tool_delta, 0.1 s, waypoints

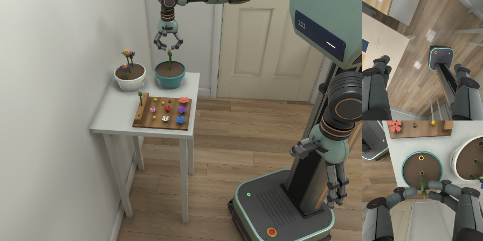R -74 740 1243, -2 100 -1, -99 -2 11, 20, tips 0 -19 130, 12 18 131, -12 18 131. L 294 594 429, 0 100 0, -34 0 94, 126, tips 0 75 145, 12 -74 147, -12 -74 147. Base. Camera 931, -2 69 72, 100 2 0

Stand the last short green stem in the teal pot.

R551522486500500500501t500501500i500500500m500500500 L501499500500500500500 B500500500
